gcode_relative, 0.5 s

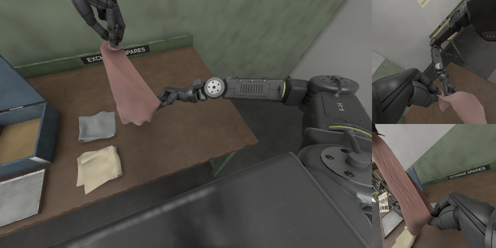R 439 -35 166, -32 88 -35, 94 33 -2, 0, tips 12 36 105, 20 38 104, 5 41 106, -9 36 47, -18 35 42. L 461 19 385, 0 0 -100, 17 99 0, 0, tips 9 -37 104, 20 -39 105, 5 -43 106, -9 -36 47, -18 -35 43. Base. Head -20 58. Camera 118 -24 546, 50 -18 -85, -34 -94 0

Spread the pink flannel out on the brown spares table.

T1 G91 G1 X-0.1 Y-23.3 Z16.4 A-11.0 B-2.8 C-1.3 S0.0
T2 G91 G1 X-1.9 Y21.5 Z-2.9 A0.0 B0.1 C14.7 S0.1
